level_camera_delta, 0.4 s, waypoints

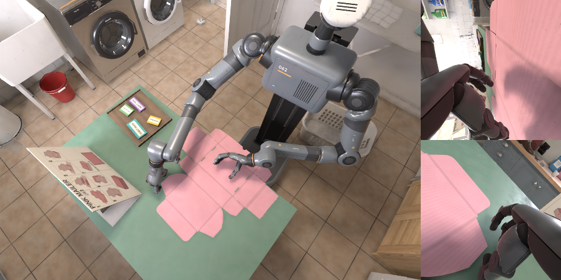R -246 1087 288, 7 99 8, -41 10 -90, 28, tips 17 16 108, 27 77 109, 6 44 75, -13 40 67. L 61 1080 348, -64 58 -50, 66 9 -75, 80, tips 17 2 124, 28 -95 125, 6 -95 125, -17 -96 121. Base. Camera 1124, -1 91 42, 100 1 0

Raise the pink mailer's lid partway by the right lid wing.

R500494501498499497501t500500500i500500500m500500500r500500499 L500529499500501500499t500500500i500500500m500500500r500499500 B500500500
